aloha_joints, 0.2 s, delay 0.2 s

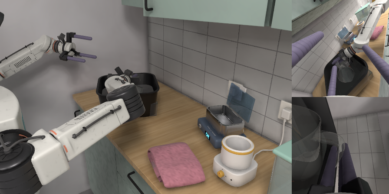R joints 97 -8 71 66 -4 40 -34, 783 337 190, 80 59 -13, -29 57 77, 17. L joints 144 102 59 112 -17 -59 121, 554 369 358, 58 -80 -11, -77 -51 -39, 116. Torso joints 721. Camera 37 -822 693, 53 74 -42, 81 -59 -3
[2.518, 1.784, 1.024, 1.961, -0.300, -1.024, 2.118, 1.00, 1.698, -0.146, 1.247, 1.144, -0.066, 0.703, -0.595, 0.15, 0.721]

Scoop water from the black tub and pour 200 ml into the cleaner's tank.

[2.518, 1.785, 1.025, 1.963, -0.301, -1.024, 2.120, 1.00, 1.764, -0.141, 1.251, 1.158, 0.010, 0.694, -0.618, 0.06, 0.721]
